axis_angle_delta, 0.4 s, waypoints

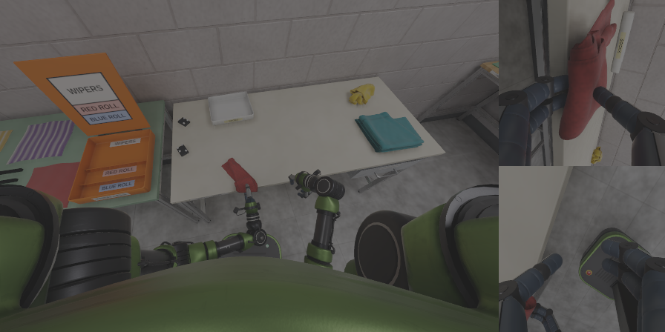R 381 -231 882, 14 2 -99, -75 -65 -12, 43, tips 0 -30 145, 12 29 147, -12 29 147. L 395 10 824, 91 16 -38, 37 7 93, 24, tips 0 21 145, 12 -19 146, -12 -21 147. Base. Head 0 62. Camera 96 -1 1645, 47 0 -88, 0 -100 0

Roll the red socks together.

right position: 0.0 0.0 0.0; gripper: 4.3; thumb: 0.0 0.0 0.0; index: 0.0 -0.1 0.0; middle: 0.0 -0.1 0.0
left position: -0.2 0.0 -0.5; rotation: 0.58 0.80 -0.19 0.5; gripper: 0.9; thumb: 0.0 -0.8 0.0; index: 0.0 0.9 0.0; middle: 0.0 0.8 0.0
base: 0.0 0.0 0.0
